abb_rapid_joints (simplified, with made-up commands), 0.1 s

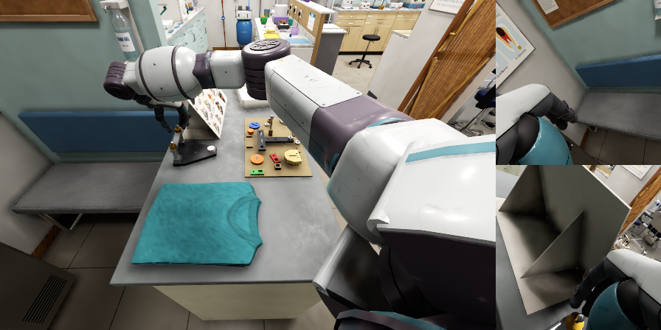R joints 112 34 -99 71 66 -108 132, 852 -342 117, 0 -1 -100, -15 -99 1, 34, tips 22 31 153, 33 85 155, 9 85 155. L joints 107 39 -45 106 61 -111 49, 721 175 466, 0 0 -100, -100 0 0, 119, tips 22 14 152, 30 -130 154, 6 -130 154. Torso joints 484. Base. Head -47 45. Camera 169 -58 569, 48 -51 -71, -73 -68 0
T_ROB_R: MoveAbsJ [112.3,34.4,-98.9,70.7,65.8,-107.5,132.4], v10, fine, tool0;
T_ROB_R: g_MoveTo 33.8;
T_ROB_R: Set_thumb [21.6,30.8,153.0];
T_ROB_R: Set_index [33.3,85.2,154.9];
T_ROB_R: Set_middle [8.8,85.0,154.9];
T_ROB_L: MoveAbsJ [106.5,38.5,-44.9,105.9,60.8,-110.6,48.6], v10, fine, tool0;
T_ROB_L: g_MoveTo 119.0;
T_ROB_L: Set_thumb [21.5,13.6,151.9];
T_ROB_L: Set_index [29.9,-129.6,153.6];
T_ROB_L: Set_middle [5.8,-130.1,154.5];
Set_torso [483.9];
Set_base [0.0,0.0,0.0];
Set_head [-46.8,45.5];

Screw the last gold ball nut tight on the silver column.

T_ROB_R: MoveAbsJ [113.5,38.3,-100.3,78.1,61.3,-100.9,121.9], v300, fine, tool0;
T_ROB_R: g_MoveTo 33.7;
T_ROB_R: Set_thumb [21.8,30.9,153.0];
T_ROB_R: Set_index [33.3,85.9,154.9];
T_ROB_R: Set_middle [8.7,85.6,154.9];
T_ROB_L: MoveAbsJ [106.6,38.5,-44.9,105.9,60.9,-110.7,48.6], v10, fine, tool0;
